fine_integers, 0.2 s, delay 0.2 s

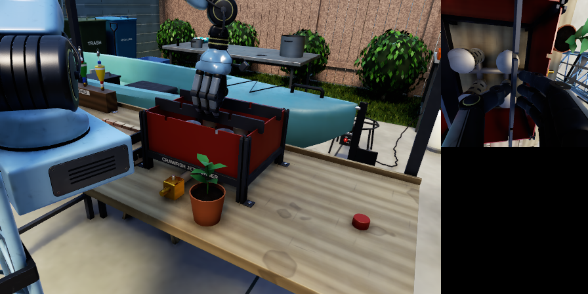R 553 61 241, -12 -1 -99, -96 -24 12, 11, tips 0 -19 175, 30 16 178, 0 16 178, -30 16 178. Base. Camera -96 -614 544, 65 63 -42, 71 -71 3
55318,6086,24087,24076,-18766,-1376,1128,0,-1906,17546,3034,1632,17756,0,1552,17756,-3034,1579,17808,0,0,0

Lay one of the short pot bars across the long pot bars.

54701,8478,27778,24947,-17551,-1292,1643,0,-2105,17542,3034,1852,17759,0,1779,17758,-3034,1863,17812,1,2,-2
